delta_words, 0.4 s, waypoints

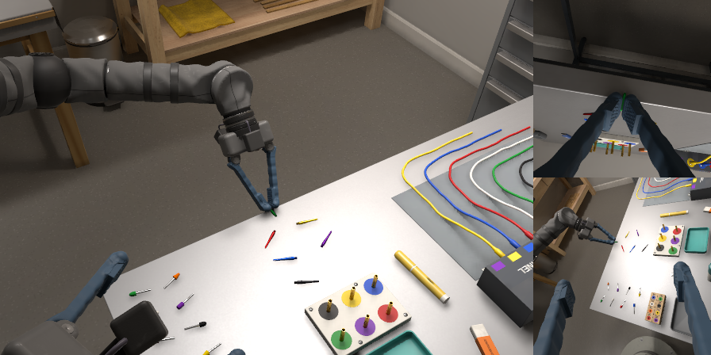R -87 423 243, 29 57 77, 79 31 -53, 124. L 5 785 707, 32 77 -55, 86 1 51, 2. Camera 798, 0 71 71, 100 0 0

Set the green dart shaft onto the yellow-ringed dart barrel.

L right 5 up 18 near 8 tipaway 0 close 2
